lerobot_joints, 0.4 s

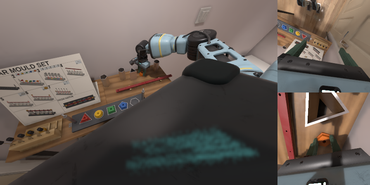R joints 98 46 -105 69 -87 69 -76, 553 -386 19, 0 0 -100, 99 17 0, 38. L joints 11 127 41 114 -42 100 -136, 297 314 458, 0 0 -100, 0 100 0, 110. Torso joints 485. Base. Head -36 55. Camera 114 -42 547, 47 -33 -82, -58 -81 0
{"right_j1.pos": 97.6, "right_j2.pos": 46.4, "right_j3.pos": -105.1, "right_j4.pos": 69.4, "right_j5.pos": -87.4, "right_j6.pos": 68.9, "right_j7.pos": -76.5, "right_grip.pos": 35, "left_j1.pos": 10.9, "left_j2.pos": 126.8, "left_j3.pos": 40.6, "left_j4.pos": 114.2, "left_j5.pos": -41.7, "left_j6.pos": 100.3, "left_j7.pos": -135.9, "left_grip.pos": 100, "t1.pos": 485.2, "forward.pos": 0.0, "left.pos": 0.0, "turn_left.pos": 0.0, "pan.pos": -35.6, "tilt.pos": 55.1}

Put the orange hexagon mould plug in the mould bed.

{"right_j1.pos": 101.8, "right_j2.pos": 48.5, "right_j3.pos": -105.1, "right_j4.pos": 73.9, "right_j5.pos": -87.0, "right_j6.pos": 72.4, "right_j7.pos": -74.3, "right_grip.pos": 26, "left_j1.pos": 10.9, "left_j2.pos": 126.7, "left_j3.pos": 40.6, "left_j4.pos": 114.2, "left_j5.pos": -41.7, "left_j6.pos": 100.3, "left_j7.pos": -135.9, "left_grip.pos": 100, "t1.pos": 485.4, "forward.pos": 0.1, "left.pos": 0.0, "turn_left.pos": 0.0, "pan.pos": -35.5, "tilt.pos": 55.1}
